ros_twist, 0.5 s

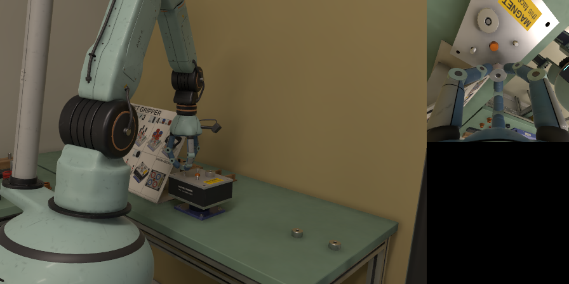R 335 130 141, 0 0 -100, -100 -10 0, 23, tips 0 -19 146, 17 10 146, -17 11 146. Base. Camera -477 -728 472, 72 66 -22, 68 -73 5

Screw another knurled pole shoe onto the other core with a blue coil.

twist: {linear: {x: 0.002, y: -0.001, z: -0.022}, angular: {x: 0.00, y: 0.00, z: 0.00}}
gripper: {position: 0.008}
thumb: {thumb_x: 0.000, thumb_y: 0.000, thumb_z: 0.000}
index: {index_x: 0.000, index_y: 0.000, index_z: 0.000}
middle: {middle_x: 0.000, middle_y: 0.000, middle_z: 0.000}
cmd_vel: {linear: {x: 0.000, y: 0.000}, angular: {z: 0.000}}
